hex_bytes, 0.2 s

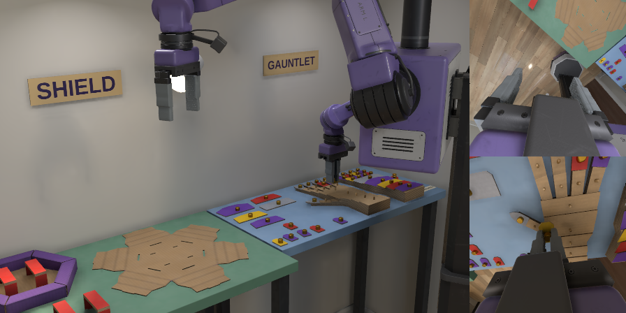R 322 600 1761, 0 100 -1, 78 0 62, 14. L -115 220 1091, 0 100 0, 44 0 90, 94. Base. Camera 687, 0 28 96, 100 2 0

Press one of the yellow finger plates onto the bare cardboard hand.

A128C88367F87FD7FDE62800800800800800800000800800800
